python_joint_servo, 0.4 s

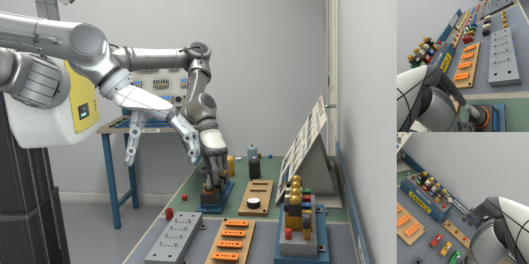R joints 65 125 -73 126 -86 40 -156, 422 -449 306, 0 0 -100, 100 0 0, 104, tips 9 -10 133, 25 112 135, 7 113 135, -11 113 131. L joints 79 48 -107 125 29 -31 60, 488 -9 95, -2 -4 -100, -39 92 -3, 18, tips 15 -26 134, 17 -75 135, 7 -47 80, -11 -44 71. Torso joints 810. Base. Camera 570 -1200 535, -9 97 -24, 99 8 -8
right.servo_j([1.130, 2.182, -1.272, 2.197, -1.496, 0.692, -2.730])
right.gripper.move(0.104)
right.move_thumb(0.009, -0.010, 0.133)
right.move_index(0.025, 0.112, 0.135)
right.move_middle(0.007, 0.113, 0.135)
right.move_ring(-0.011, 0.113, 0.131)
left.servo_j([1.378, 0.835, -1.860, 2.183, 0.502, -0.546, 1.051])
left.gripper.move(0.018)
left.move_thumb(0.015, -0.026, 0.134)
left.move_index(0.017, -0.075, 0.135)
left.move_middle(0.007, -0.047, 0.080)
left.move_ring(-0.011, -0.044, 0.071)
torso.move(0.810)
base.move(0.000, 0.000, 0.000)

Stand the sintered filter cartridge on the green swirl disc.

left.servo_j([1.458, 0.875, -1.863, 2.233, 0.576, -0.542, 1.043])
left.move_thumb(0.014, -0.026, 0.134)
left.move_index(0.016, -0.076, 0.135)
